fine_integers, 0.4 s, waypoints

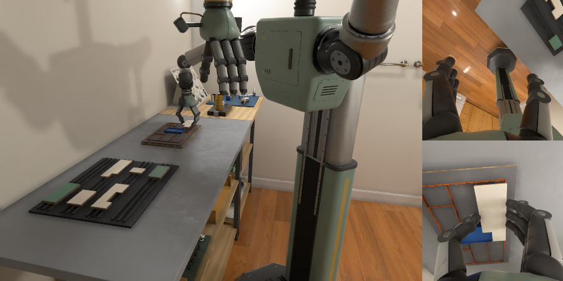R 189 -683 56, -3 3 -100, -78 62 4, 45, tips 0 -31 145, 23 32 147, 0 32 147, -23 31 147. L 443 199 423, 0 0 -100, 0 -100 0, 126, tips 0 76 145, 23 -74 147, 0 -74 147, -23 -74 147. Base. Camera 742 821 537, -39 -85 -35, -91 41 0
18902,-68265,5624,13556,-28171,-636,4507,0,-3125,14466,2303,3172,14695,0,3152,14682,-2303,3147,14660,44282,19897,42306,-31404,-16,39,12610,0,7573,14487,2303,-7403,14656,0,-7403,14656,-2303,-7403,14656,0,0,0

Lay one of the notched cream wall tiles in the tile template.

18950,-68149,5532,13545,-28171,-568,2983,0,-1750,14152,2303,2412,14578,0,2444,14565,-2303,2434,14549,44246,19947,42310,-31415,-18,23,12610,0,7573,14486,2303,-7403,14656,0,-7403,14656,-2303,-7403,14656,7,-1,-1
